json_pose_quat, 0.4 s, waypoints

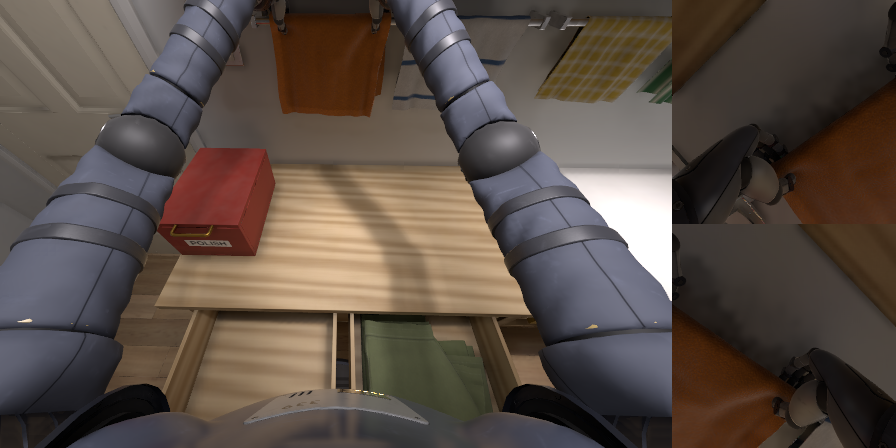R 836 -92 606, 61 -2 -79, 79 -2 61, 20, tips 16 33 123, 21 68 125, 4 69 125, -12 69 122, -27 66 109. L 844 127 602, 61 -2 -79, -79 2 -61, 18, tips 15 -33 123, 21 -65 126, 4 -67 125, -13 -68 122, -28 -63 109. Base. Head 0 52. Camera 126 0 730, 61 0 -79, 0 -100 0
{"right": {"position": [0.836, -0.092, 0.606], "rotation": [0.234, 0.679, 0.659, 0.225], "gripper": 0.020, "thumb": [0.016, 0.033, 0.123], "index": [0.021, 0.068, 0.125], "middle": [0.004, 0.069, 0.125], "ring": [-0.012, 0.069, 0.122], "little": [-0.027, 0.066, 0.109]}, "left": {"position": [0.844, 0.127, 0.602], "rotation": [0.223, -0.659, 0.679, -0.232], "gripper": 0.018, "thumb": [0.015, -0.033, 0.123], "index": [0.021, -0.065, 0.126], "middle": [0.004, -0.067, 0.125], "ring": [-0.013, -0.068, 0.122], "little": [-0.028, -0.063, 0.109]}, "base": [0.000, 0.000, 0.000], "head": [0.001, 0.908]}

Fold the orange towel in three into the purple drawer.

{"right": {"position": [0.838, -0.092, 0.609], "rotation": [0.235, 0.679, 0.658, 0.226], "gripper": 0.005, "thumb": [0.016, 0.039, 0.122], "index": [0.021, 0.062, 0.124], "middle": [0.004, 0.065, 0.124], "ring": [-0.012, 0.067, 0.122], "little": [-0.027, 0.064, 0.109]}, "left": {"position": [0.846, 0.127, 0.606], "rotation": [0.223, -0.659, 0.679, -0.234], "gripper": 0.001, "thumb": [0.016, -0.041, 0.121], "index": [0.021, -0.058, 0.124], "middle": [0.004, -0.063, 0.124], "ring": [-0.013, -0.067, 0.122], "little": [-0.028, -0.061, 0.109]}}
